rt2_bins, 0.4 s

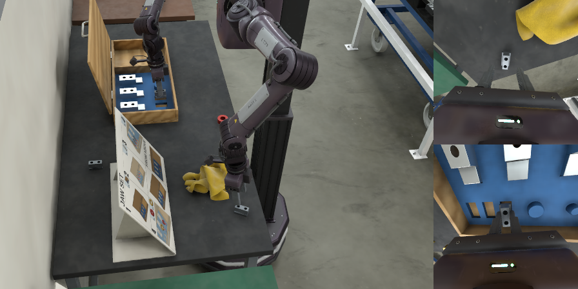R 346 -110 53, -9 14 -99, 8 -99 -15, 16. L 85 478 84, -16 7 -99, -41 -91 0, 49. Base. Camera 299 1536 1348, -9 -71 -70, -100 8 5

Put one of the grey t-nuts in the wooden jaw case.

0 129 128 123 132 128 127 255 128 128 128 128 128 128 140 128 128 128
